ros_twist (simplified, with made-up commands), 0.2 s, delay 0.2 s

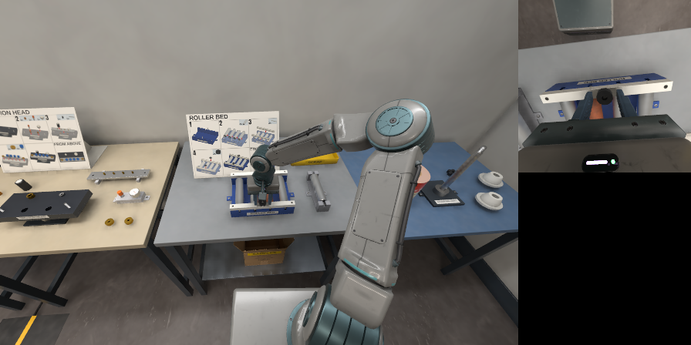R 476 133 86, 1 0 -100, -4 100 0, 44. Base. Camera 5 150 726, 70 0 -71, -1 -100 0

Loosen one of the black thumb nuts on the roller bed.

twist: {linear: {x: -0.002, y: -0.001, z: -0.001}, angular: {x: 0.03, y: 0.00, z: -2.17}}
gripper: {position: 0.044}
cmd_vel: {linear: {x: 0.000, y: 0.000}, angular: {z: 0.00}}
